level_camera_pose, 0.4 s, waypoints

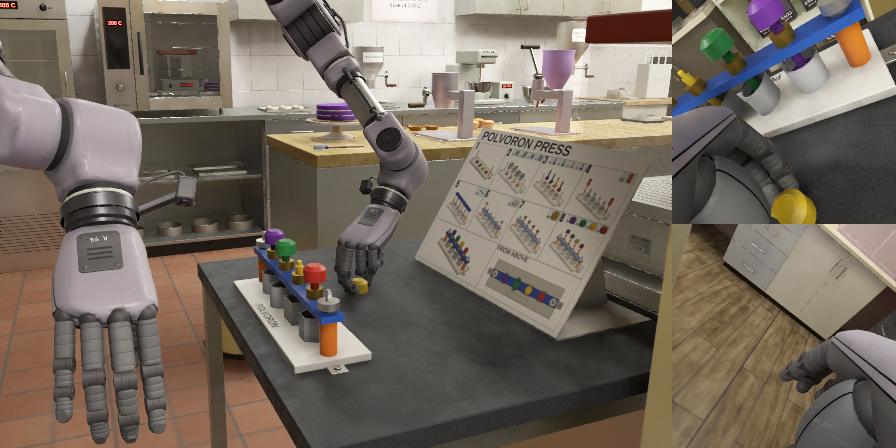R -171 273 495, 0 100 0, 36 0 -93, 96, tips 15 -12 123, 26 105 124, 5 106 125, -16 106 122, -40 102 103. L 38 380 1052, 0 100 0, 69 0 72, 26, tips 15 -24 124, 22 -66 125, 5 -64 125, -11 -40 65, -27 -38 59. Base. Camera 397, 0 25 97, 100 0 0
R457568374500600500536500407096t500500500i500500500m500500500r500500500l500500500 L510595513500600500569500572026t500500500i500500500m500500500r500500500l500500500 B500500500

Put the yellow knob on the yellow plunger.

L509592512500600500569500572009t502475493i499512496m500512495r500500496l500500497
